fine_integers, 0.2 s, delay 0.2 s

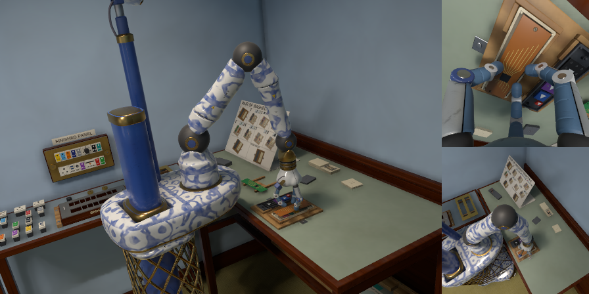R 325 -184 45, 1 0 -100, 13 99 0, 36, tips 0 -29 147, 19 14 146, -20 14 146. Base. Camera -516 -1142 760, 48 81 -34, 83 -55 -13
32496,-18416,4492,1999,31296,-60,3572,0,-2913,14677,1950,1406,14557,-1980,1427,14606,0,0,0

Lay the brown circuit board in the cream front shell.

32698,-18379,3993,1937,31295,-63,2060,0,-2321,14556,1960,1108,14505,-1897,1073,14529,18,-5,-1
